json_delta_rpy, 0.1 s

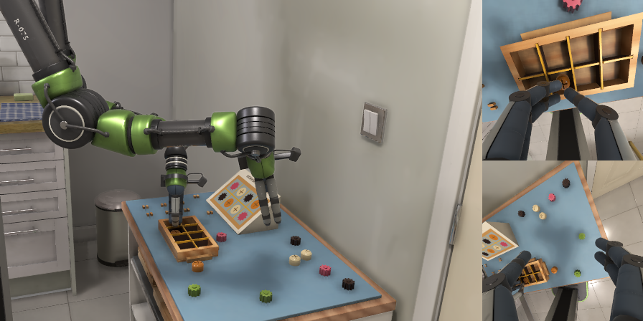R 627 -205 250, 25 23 -94, 0 -97 -24, 99, tips 0 -58 146, 12 57 147, -12 57 147. L 418 78 72, 0 0 -100, 0 -100 0, 3, tips 0 11 145, 12 -10 146, -12 -10 146. Base. Camera 441 -1228 683, 11 94 -31, 99 -10 5

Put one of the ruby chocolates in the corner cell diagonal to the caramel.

{"left": {"position": {"x": -0.1, "y": -0.1, "z": -4.6}, "grip": 0.02}}
